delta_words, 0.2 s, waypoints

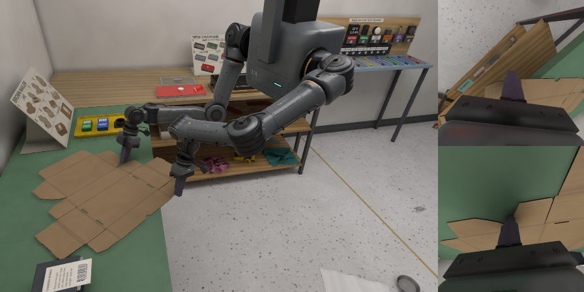R -384 795 1026, -24 91 -34, 83 1 -56, 0. L -120 799 836, -18 94 -29, -53 -34 -78, 0. Base. Camera 1632, 3 56 83, 100 -5 0

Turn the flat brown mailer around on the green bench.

R left 20 down 3 away 4 tipnear 1 ccw 7 open 1 L left 3 up 1 away 40 tipaway 3 ccw 7 tipright 1 B500500500
